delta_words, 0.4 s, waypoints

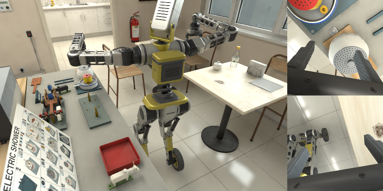R 400 456 1479, 0 100 0, 94 0 34, 110. L -460 557 1312, -1 100 1, -92 -1 39, 78. Base. Camera 697, 0 54 84, 100 1 0

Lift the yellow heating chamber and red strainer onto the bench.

R right 0 L right 45 near 96 tipnear 1 cw 6 tipright 1
